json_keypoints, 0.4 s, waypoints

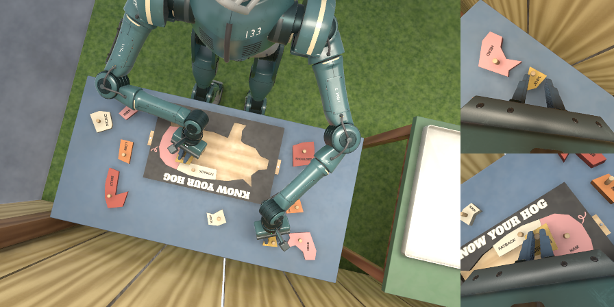R 464 -89 81, 54 -19 -82, -33 -94 0, 12. L 671 281 82, 50 22 -84, 41 -91 0, 32. Base. Camera 500 84 1245, -8 -1 -100, -23 97 1
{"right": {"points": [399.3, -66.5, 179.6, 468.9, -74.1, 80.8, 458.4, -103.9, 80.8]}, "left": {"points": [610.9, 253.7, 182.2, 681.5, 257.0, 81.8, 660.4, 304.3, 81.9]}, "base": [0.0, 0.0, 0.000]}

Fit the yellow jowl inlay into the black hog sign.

{"right": {"points": [392.5, -50.4, 155.8, 460.1, -62.1, 56.5, 451.2, -86.2, 56.5]}, "left": {"points": [617.1, 267.1, 161.3, 688.5, 270.6, 61.5, 667.4, 317.9, 61.5]}, "base": [-0.1, 0.1, 0.000]}
